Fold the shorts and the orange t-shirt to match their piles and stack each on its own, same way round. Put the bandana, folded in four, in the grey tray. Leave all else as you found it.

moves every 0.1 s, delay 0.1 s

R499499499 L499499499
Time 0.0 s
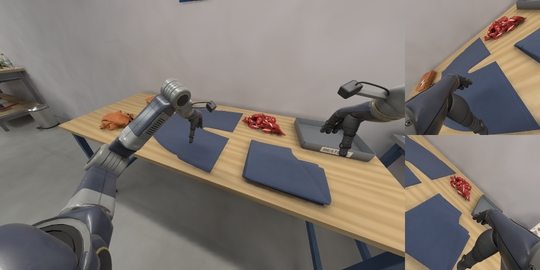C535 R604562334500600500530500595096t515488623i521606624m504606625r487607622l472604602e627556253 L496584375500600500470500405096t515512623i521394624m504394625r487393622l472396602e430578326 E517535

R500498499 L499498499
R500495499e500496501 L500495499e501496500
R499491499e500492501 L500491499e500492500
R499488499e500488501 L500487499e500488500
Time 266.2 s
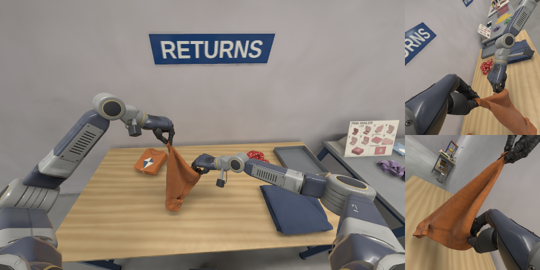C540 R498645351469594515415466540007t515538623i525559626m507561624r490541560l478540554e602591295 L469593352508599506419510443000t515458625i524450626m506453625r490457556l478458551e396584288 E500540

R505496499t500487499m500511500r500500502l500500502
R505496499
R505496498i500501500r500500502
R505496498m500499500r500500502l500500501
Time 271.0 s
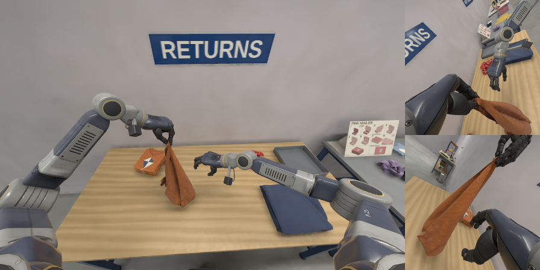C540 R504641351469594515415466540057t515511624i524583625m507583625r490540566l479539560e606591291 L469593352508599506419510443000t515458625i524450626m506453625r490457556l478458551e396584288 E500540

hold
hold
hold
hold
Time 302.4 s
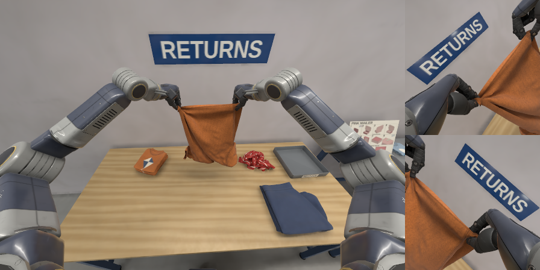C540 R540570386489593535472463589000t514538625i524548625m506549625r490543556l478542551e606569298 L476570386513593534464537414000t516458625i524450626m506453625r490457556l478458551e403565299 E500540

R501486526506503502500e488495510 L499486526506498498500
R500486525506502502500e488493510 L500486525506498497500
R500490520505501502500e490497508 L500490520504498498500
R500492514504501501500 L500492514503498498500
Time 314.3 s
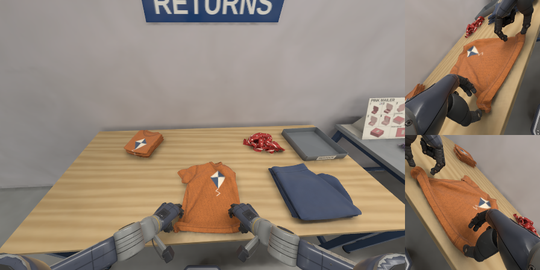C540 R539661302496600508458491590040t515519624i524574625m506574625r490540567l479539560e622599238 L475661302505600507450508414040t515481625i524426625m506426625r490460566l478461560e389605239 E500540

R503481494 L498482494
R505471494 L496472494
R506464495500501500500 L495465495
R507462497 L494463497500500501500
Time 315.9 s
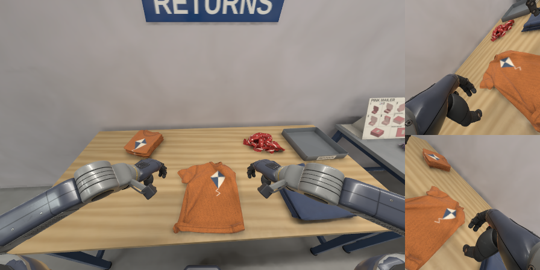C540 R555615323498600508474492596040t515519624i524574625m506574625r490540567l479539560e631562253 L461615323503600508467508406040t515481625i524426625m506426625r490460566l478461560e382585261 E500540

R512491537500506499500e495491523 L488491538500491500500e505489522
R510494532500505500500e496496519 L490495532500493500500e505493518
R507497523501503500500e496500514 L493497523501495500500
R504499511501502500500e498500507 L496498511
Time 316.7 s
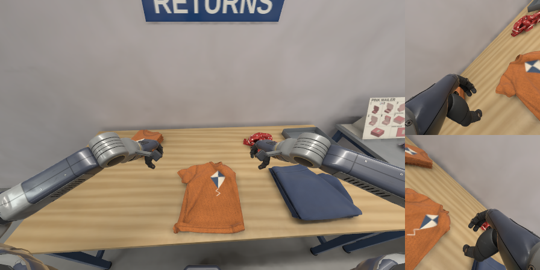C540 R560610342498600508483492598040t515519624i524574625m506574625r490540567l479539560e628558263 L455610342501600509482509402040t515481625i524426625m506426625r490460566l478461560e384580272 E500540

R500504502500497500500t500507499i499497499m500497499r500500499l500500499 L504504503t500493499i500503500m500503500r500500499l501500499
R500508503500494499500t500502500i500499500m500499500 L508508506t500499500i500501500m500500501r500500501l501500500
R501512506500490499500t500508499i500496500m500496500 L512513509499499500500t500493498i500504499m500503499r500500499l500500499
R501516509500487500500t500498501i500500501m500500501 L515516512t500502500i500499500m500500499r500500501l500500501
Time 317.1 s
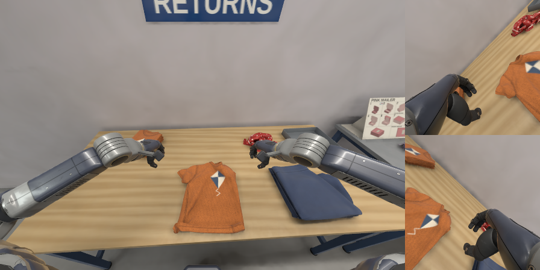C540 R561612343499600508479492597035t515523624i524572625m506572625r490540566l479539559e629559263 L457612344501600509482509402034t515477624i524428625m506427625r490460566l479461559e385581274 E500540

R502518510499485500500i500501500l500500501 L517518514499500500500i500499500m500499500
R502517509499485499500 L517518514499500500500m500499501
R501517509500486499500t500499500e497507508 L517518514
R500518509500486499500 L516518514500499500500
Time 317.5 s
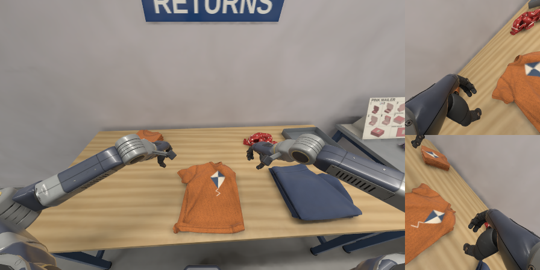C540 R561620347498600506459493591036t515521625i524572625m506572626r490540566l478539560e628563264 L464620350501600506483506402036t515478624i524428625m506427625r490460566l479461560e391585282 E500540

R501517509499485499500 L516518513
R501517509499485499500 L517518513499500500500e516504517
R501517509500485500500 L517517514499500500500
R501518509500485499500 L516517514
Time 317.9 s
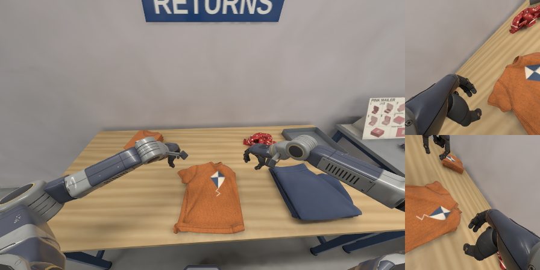C540 R561628351498600504440495580036t515521625i524573625m506572626r490540566l478539560e627569268 L471629356501600505483505402036t515479624i524428625m506427625r490460567l479461560e398588289 E500540

R501517509499486499500 L516518513499499500500
R501517509499486499500 L516518514
R501517509500485499500e489515517 L517518514
R501517509500485499500 L517518514500500500500
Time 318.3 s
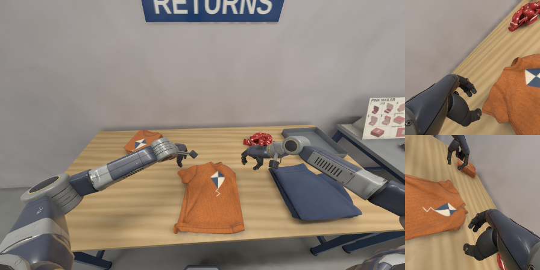C540 R562636356498600502424497565036t515521625i524573625m506572626r490540566l478539560e623577273 L479637363500600503484503401036t515479624i524428625m506428625r490460567l479461560e405591295 E500540

R500517509500485499500 L516517514499500500500
R500517510500485499500 L516517514e520502513
R500518510499486499500 L516518513500499500500
R500517509499486499500 L516518514500499500500
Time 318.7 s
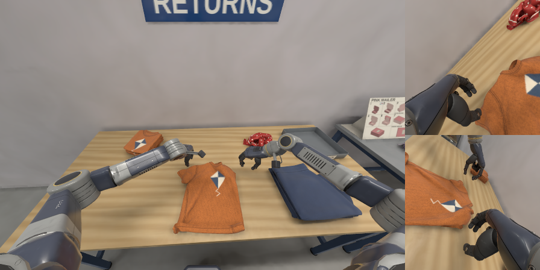C540 R562644360498600502411498546036t515521625i524573625m506572626r490540566l478539560e618583280 L486645369500600502484502401036t515479624i524428625m506428625r490460567l479461560e414593300 E500540

R501517509500485499500 L516518514
R501517509500486499500 L516516513499500500500
R500514507500489499500 L513513510
R500509504500492499500 L509510507
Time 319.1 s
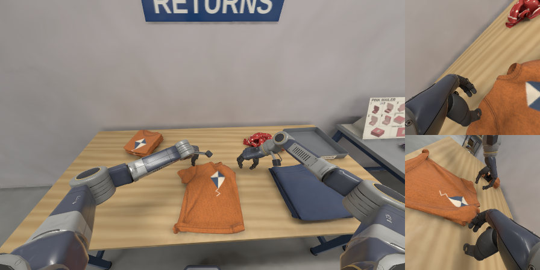C540 R563652365499600500403499525036t515521625i524573625m506572626r490540566l478539560e610588288 L493653375500600500485500401036t515479624i524428625m506428625r490460567l479461560e424594304 E500540

R499504501 L504505503
R499500500500499500500
hold
hold
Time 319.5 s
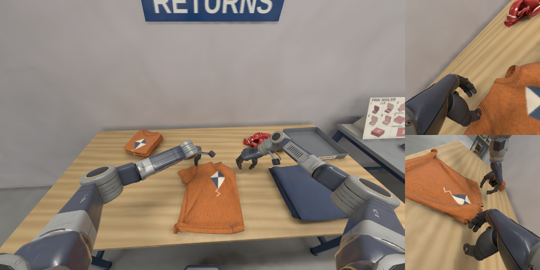C540 R563655366500600500402500518036t515521625i524573625m506572626r490540566l478539560e606588292 L496656378500600500485500401036t515479624i524428625m506428625r490460567l479461560e427595305 E500540

hold
hold
R499499499
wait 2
R495500497500499500500e498497503 L500499499500499500500
R490502494500497500500 L500500500
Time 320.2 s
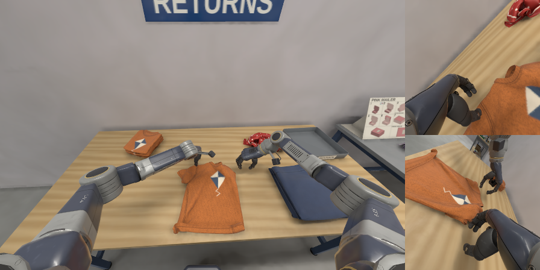C540 R563655366500600500402500518036t515521625i524573625m506572626r490540566l478539560e606588292 L496656378500600500485500401036t515479624i524428625m506428625r490460567l479461560e427595305 E500540

R486504492500496499500 L500503500
R485507492500495499500 L500506499
R488509494500495500500 L500507499
R492511495500496500500 L500509499
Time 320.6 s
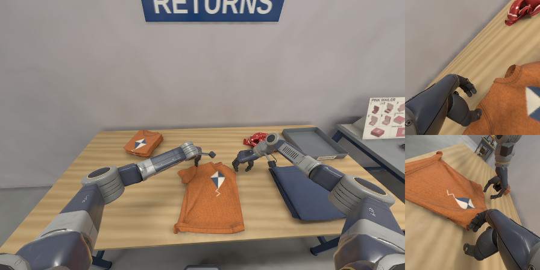C540 R557657364500600500401500511036t515521625i524573625m506572626r490540566l478539560e605589292 L496658378500600500486500401036t515479624i524428625m506428625r490460567l479461560e428596305 E500540

R495513497 L500512499e504502500
R497514498501499500500 L500514499
R498512499 L499513499
R499509499500500500500 L499511498
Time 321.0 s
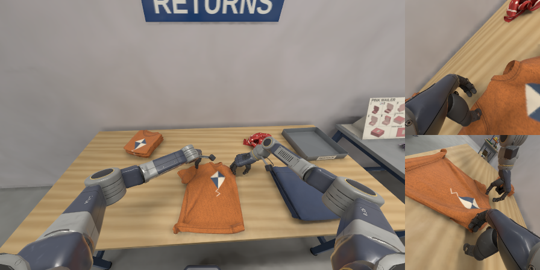C540 R555663363500600500400500509036t515521625i524573625m506572626r490540566l478539560e603592293 L496663378500600500486500401036t515479624i524428625m506428625r490460567l479461560e429597305 E500540

R499505499 L499505499
L499501499
hold
hold
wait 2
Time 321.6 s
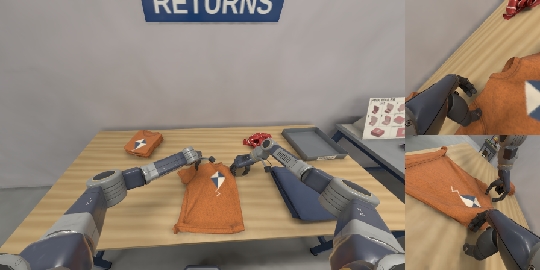C540 R555666363500600500400500509036t515521625i524573625m506572626r490540566l478539560e602594293 L496666378500600500486500401036t515479624i524428625m506428625r490460567l479461560e430599305 E500540

L499500499
R500500498 L499501499
L500501499
L500501499
R499500499
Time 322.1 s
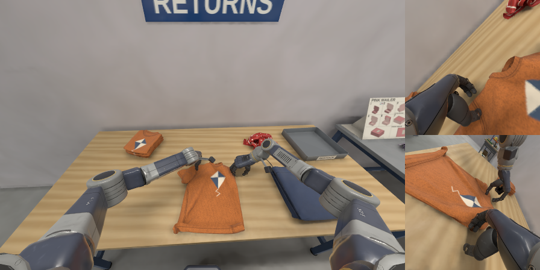C540 R556666363500600500400500509036t515521625i524573625m506572626r490540566l478539560e602594293 L496666378500600500486500401036t515479624i524428625m506428625r490460567l479461560e430599304 E500540

L499500499
L499501499
R499500499 L499502499
L500502499
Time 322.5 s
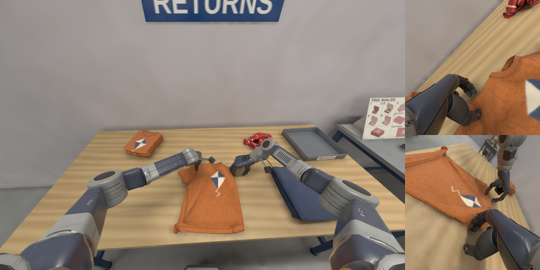C540 R555666363500600500400500509036t515521625i524573625m506572626r490540566l478539560e602594293 L496667378500600500486500401036t515479624i524428625m506428625r490460567l479461560e430599304 E500540

L500501499
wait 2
L499501498
R500500499
L500501499t500501501
R499500499
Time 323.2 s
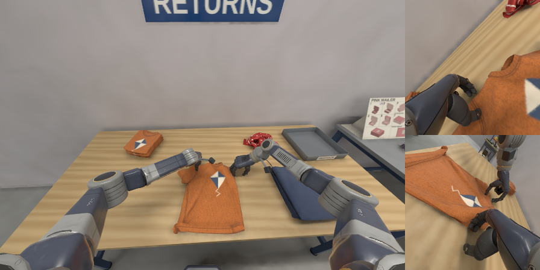C540 R556666363500600500400500509036t515521625i524573625m506572626r490540566l478539560e602594293 L496668378500600500486500401036t515478624i524428625m506428625r490460567l479461560e431600304 E500540

R499500499 L499502499
hold
hold
L499502498500499500500
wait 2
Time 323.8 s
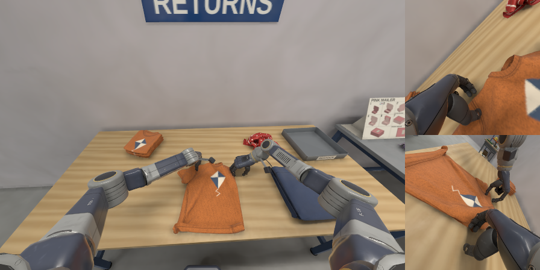C540 R555667363500600500400500509036t515521625i524573625m506572626r490540566l478539560e601594294 L496668378500600500486500401036t515478625i524428625m506428625r490460567l479461560e431600305 E500540

Lt500496500i500503500m500505500
Lt500494500i500504500
Lm500505500
Lt501494500i500504501m500505500
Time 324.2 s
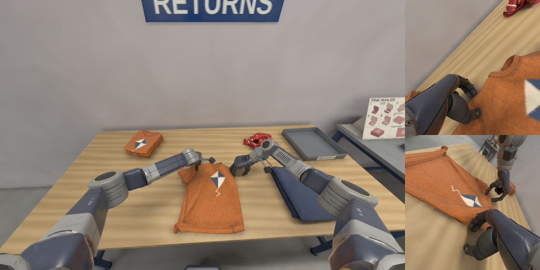C540 R555667363500600500400500509036t515521625i524573625m506572626r490540566l478539560e601594294 L496668378500600500487500401029t514476625i524431625m506432625r490460567l479461560e431600305 E500540

L499502500t501494500i500504501m500505500
Lt501494500i500505500m500506500
Lt501493499i500507499m500506499
L499501499t500493499i500507499m500506499
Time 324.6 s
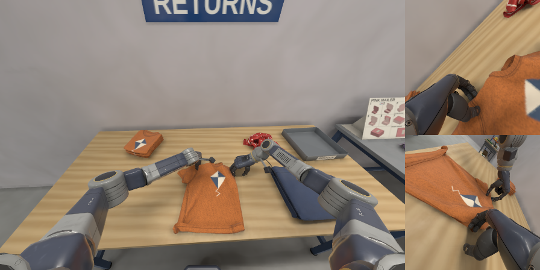C540 R555667363500600500400500509036t515521625i524573625m506572626r490540566l478539560e601594294 L496668378500600500487499401019t515471625i524436626m506439626r490460567l479461560e431600305 E500540

Lt500493499i500506500m500505500
Li500504500m500504500
L499501499t500495500i500505500m500504500
L499502499t501495500i500506500m500505500
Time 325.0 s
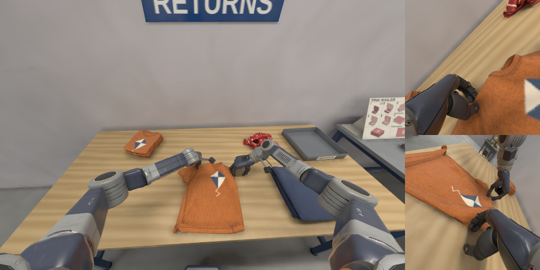C540 R555667363500600500400500509036t515521625i524573625m506572626r490540566l478539560e601594294 L496668378500600500487500401007t514466624i524443626m506445625r490460567l479461560e431600304 E500540

Lt501494500i500505500m500505500
R499500499 Lt501493500i500506500m500505500
Lt501498499i500506498m500506499
L499502499t501488496i498506498m499505497r500500499l500500499
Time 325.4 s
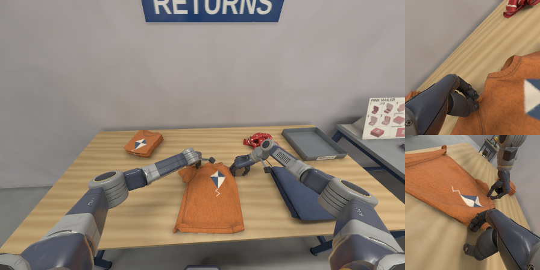C540 R555667363500600500400500509036t515521625i524573625m506572626r490540566l478539560e601594294 L496667378500600500486500401000t514464626i525448626m507449626r490460567l479461560e431600305 E500540

L499502499t503472489i496512495m498512493r500500497l500500497
Lt506458479i494517492m497518488l501500497
Lt507456475i494519490m499520487r500500497
Lr500500497l501499497
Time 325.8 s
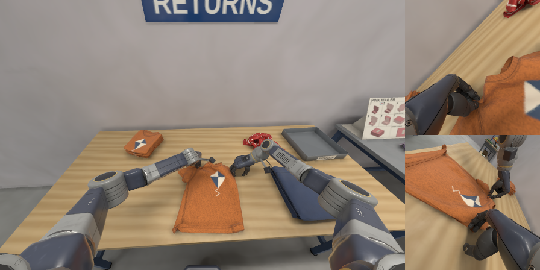C540 R555667363500600500400500509036t515521625i524573625m506572626r490540566l478539560e601594294 L496668378500600500487500401000t515460625i525451625m505451625r490460564l479461557e431600304 E500540

Lr500500497
L499502499r500500497l500500498
Lr500500497l500500498
Ll500500498
Li493520490r500499497l500499498
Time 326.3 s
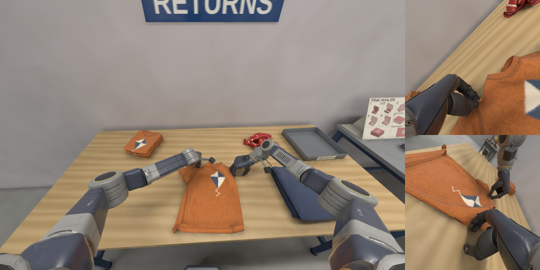C540 R555667363500600500400500509036t515521625i524573625m506572626r490540566l478539560e601594294 L496668378500600500487500401000t515460625i524450625m506451625r490460560l479460554e431600304 E500540

L499503499l500499498
hold
Lr500499499l500499499
L500502498t505458476
Lr499498499
hold
Lm498520487
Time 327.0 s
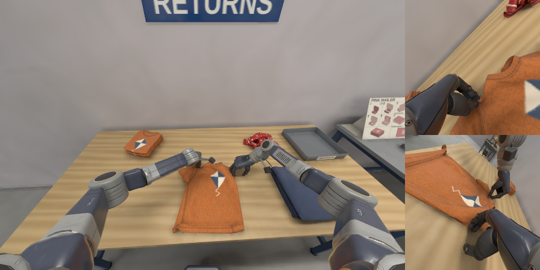C540 R555667363500600500400500509036t515521625i524573625m506572626r490540566l478539560e601594294 L496668378500600500487500401000t516459625i525450625m506451625r490458556l478458551e431600304 E500540

Lt505458475
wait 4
R503499500
R508499500
R511500500
R511500500
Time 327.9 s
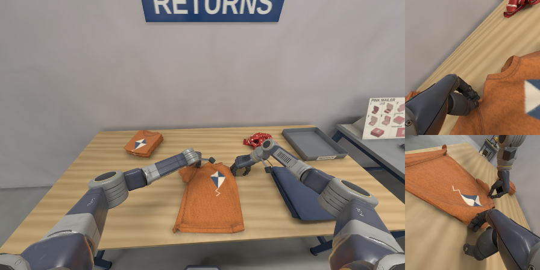C540 R557667363500600500400500509036t515521625i524573625m506572626r490540566l478539560e602594293 L496668378500600500487500401000t516459625i525450625m506451625r490457556l478458551e431600304 E500540

R511500501
R511500501
R510500500
R511500500
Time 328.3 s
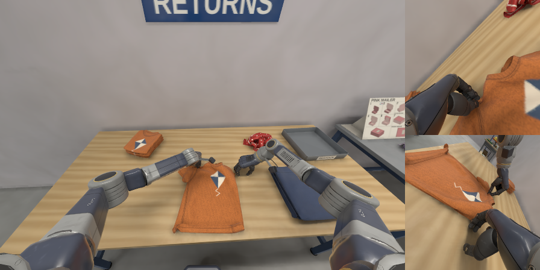C540 R562667364500600500400500509036t515521625i524573625m506572626r490540566l478539560e602594293 L496668378500600500487500401000t516459625i525450625m506451625r490457556l478458551e431600304 E500540

R508500500
hold
hold
R499495499500501500500 L497496499
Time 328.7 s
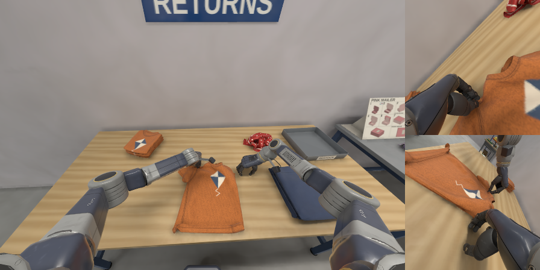C540 R565667364500600500400500509036t515521625i524573625m506572626r490540566l478539560e602594293 L496668378500600500487500401000t516459625i525450625m506451625r490457556l478458551e431600304 E500540

R499492499500502500500 L494490499
R500488498500503500500 L490482500500501500500
R499485497500504500500 L488476501
R499485498501505500500 L485477501
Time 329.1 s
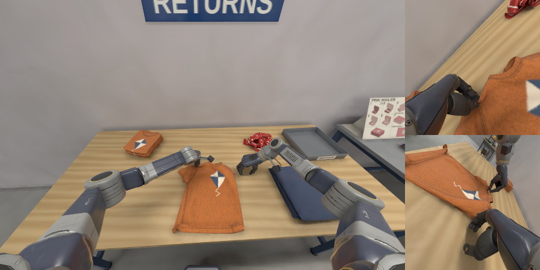C540 R565664364500600500401500511036t515521625i524573625m506572626r490540566l478539560e604593291 L494664378500600500486500401000t516459625i525450626m506452625r490457556l478458551e428599304 E500540

R499487499501505500500 L484482501500500499500
R498489499500506500500 L482486501e486493498
R497490499500507500500e506494498 L480490501e487493498
R496491500500507500500 L478492502
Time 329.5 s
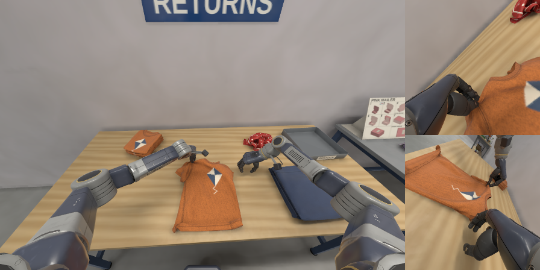C540 R565659364500600500402500519036t515521625i524573625m506572626r490540566l478539560e607592289 L488655379501600500486500401000t516459625i525450626m506452625r490457556l478458551e422596303 E500540

R495491501500507500500 L477493502
R493492501500508500500 L475493501
R492493502500508500500 L474494501
R490494502500508500500 L472496502e486496493
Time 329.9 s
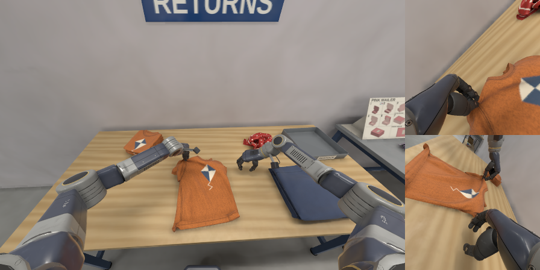C540 R563655365500600500405500530036t515521625i524573625m506572626r490540566l478539560e610590287 L478653380500600500486500401000t516459625i525450626m506452625r490457556l478458551e415595300 E500540

R490495502500507500500 L471497502e486495493
R492496502501506500500 L475497502
R493497501501504500500 L482498501
R496498500500502500500 L490499500
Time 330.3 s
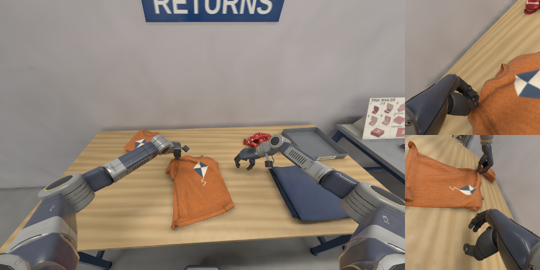C540 R560654366500600500409500541036t515521625i524573625m506572626r490540566l478539560e611589287 L466651381500600500486500401000t516459625i525450626m506452625r490457556l478458551e409593296 E500540

hold
R500500499
hold
hold
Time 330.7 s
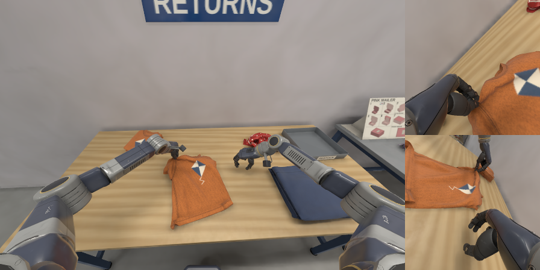C540 R559653366500600500409500542036t515521625i524573625m506572626r490540566l478539560e611589287 L464651382501600500486500401000t516459625i525450626m506452625r490457556l478458551e408593295 E500540

R500499499
hold
Rt500499500i500501500m500501500
R495497502500502500500t500498500m500502500 L500499499500501500500
R489493506500505500500i500501500 L500499499500502500500
R482490510500509500500 L500499499500502500500
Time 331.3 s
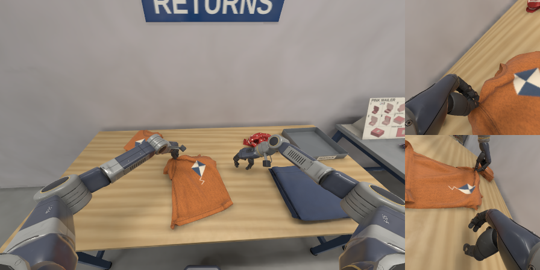C540 R558653367500600500410500543038t515521625i524573625m506573626r490540566l478539560e610589287 L464651382500600500485500401000t516459625i525450626m506452625r490457556l478458551e408593296 E500540

R475488514500513500500e492488515 L500499499500503500500
R471488516500514500500e489485519 L500499499500504500500
R472489516501514499500 L499499499501504500500
R472492515501514500500 L500499498501504500500
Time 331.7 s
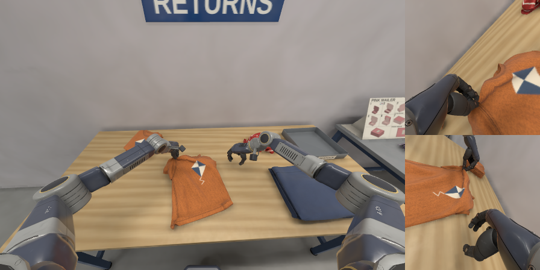C540 R548649373500600499419500558039t515520625i524574625m506574626r490540566l478539560e607584293 L464651382500600500481500402000t516459625i525450626m506452625r490457556l478458551e408593296 E500540

R472494515501515500500 L501499498500504500500
R473496515501515500500 L500499499500504501500
R473498514500514500500 L499499499500504500500
R473500514500514500500e475488520 L500499498500505500500
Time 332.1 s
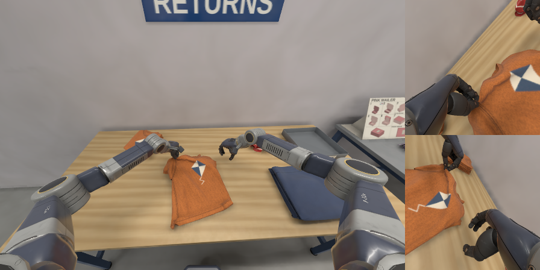C540 R536646380501600500433500574039t515520625i524574625m506574626r490540566l478539560e601579301 L464651382500600500475500403000t516459625i525450626m506452625r490457556l478458551e407593295 E500540

R473502514500515500500 L500499499500506500500
R474504514501515500500 L500499499500506500500
R474507513501515500500 L500499499500506500500
R474509512501515500500 L500499499500506500500
